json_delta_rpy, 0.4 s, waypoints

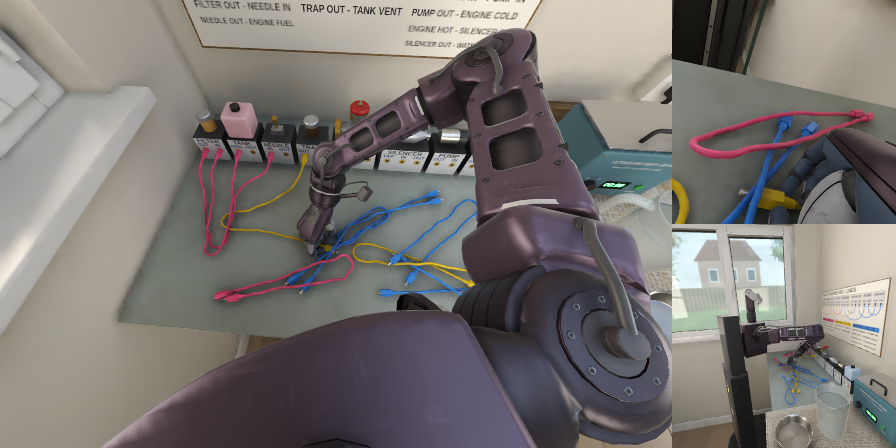R 318 -69 0, -24 -13 -96, -48 88 0, 2, tips 14 28 90, 15 50 91, 6 36 59, -8 34 53, -18 33 47. Base. Head -19 62. Camera 112 -23 514, 44 -15 -88, -33 -94 0

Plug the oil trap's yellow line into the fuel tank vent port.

{"arm": {"position": {"x": 10.0, "y": 11.2, "z": 5.7}, "grip": 0.00, "thumb": {"thumb_x": 1.1, "thumb_y": 9.2, "thumb_z": -4.0}, "index": {"index_x": 1.0, "index_y": -8.2, "index_z": -3.7}, "middle": {"middle_x": 0.0, "middle_y": 0.0, "middle_z": -2.7}, "ring": {"ring_x": 0.0, "ring_y": 1.3, "ring_z": -3.0}, "little": {"little_x": 0.1, "little_y": 0.7, "little_z": -1.7}}, "base": {"forward": 0.1, "left": -0.1, "turn_left": 0.0}, "head": {"pan": 0.1, "tilt": 0.0}}
